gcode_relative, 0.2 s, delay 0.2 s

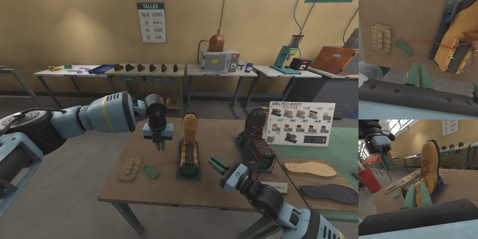R 465 -112 165, 70 71 -8, 72 -70 -1, 13. L 493 113 197, 0 0 -100, 2 -100 0, 9. Base. Camera 149 7 614, 80 6 -60, 7 -100 0

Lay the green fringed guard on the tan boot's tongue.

T2 G91 G1 X-1.7 Y8.8 Z-9.4 A0.0 B0.0 C6.3 S41.5
